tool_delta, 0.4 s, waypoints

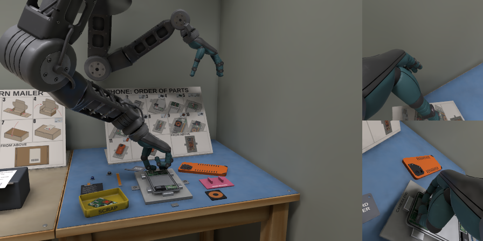R -72 345 867, 0 100 0, 97 0 26, 0, tips 17 36 106, 19 58 107, 6 43 74, -10 40 66. L 99 39 1106, 0 100 0, -95 0 -30, 96, tips 15 12 123, 21 -106 124, 4 -106 125, -13 -107 122. Base. Camera 368, 0 20 98, 100 -1 0

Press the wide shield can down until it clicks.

R500501513500500509501t500500500i499501501m500500500r500500501 L500500500
